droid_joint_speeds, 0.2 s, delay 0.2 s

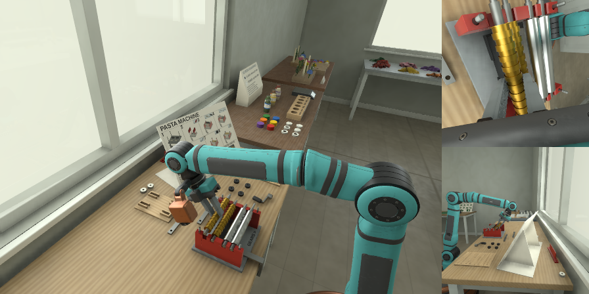R joints -2 7 95 1 113 -89, 599 17 105, -59 -1 -81, -81 0 59, 24. Base. Camera 358 576 740, 34 -78 -53, -90 -43 6

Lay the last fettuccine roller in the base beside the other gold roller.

[0.00, 0.01, 0.02, 0.00, 0.00, 0.00, 1.00, 0.000, 0.000, 0.00]
